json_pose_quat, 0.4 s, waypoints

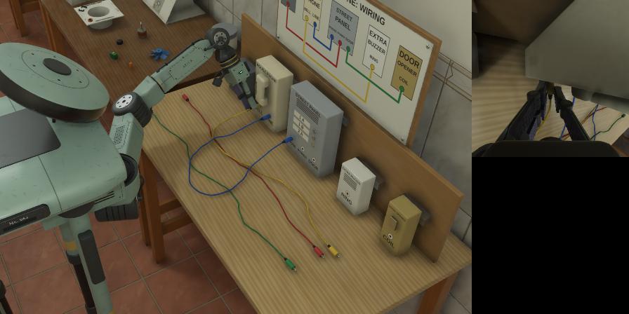R 797 252 67, 24 -50 -83, 0 -86 51, 13. Base. Camera -34 -1025 1236, 38 63 -68, 86 -51 1
{"arm": {"position": [0.797, 0.252, 0.067], "rotation": [0.265, 0.957, 0.031, 0.118], "gripper": 0.013}, "base": [0.000, 0.000, 0.000]}

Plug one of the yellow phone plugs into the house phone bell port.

{"arm": {"position": [0.796, 0.252, 0.067], "rotation": [0.265, 0.956, 0.028, 0.120], "gripper": 0.030}}
